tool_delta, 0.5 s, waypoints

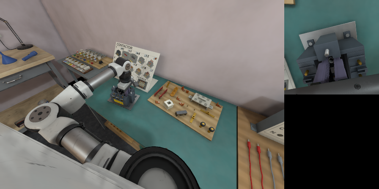R -101 479 453, -1 100 0, -43 -1 -90, 11. Base. Head 20 47. Camera 552, 0 73 68, 100 0 0

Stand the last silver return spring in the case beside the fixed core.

R500500500501500500515 B500500500
